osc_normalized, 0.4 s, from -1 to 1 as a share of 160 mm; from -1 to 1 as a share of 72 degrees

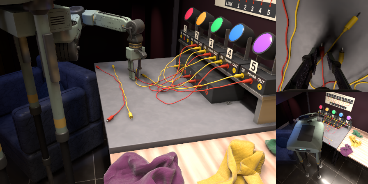R 569 -62 23, 0 1 -100, 99 -14 0, 26. Base. Camera -224 -979 516, 60 67 -44, 75 -66 0

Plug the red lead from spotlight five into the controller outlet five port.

[-0.001, 0.001, -0.002, 0.000, 0.000, 0.000, 1.00, 0.000, 0.000, 0.000]
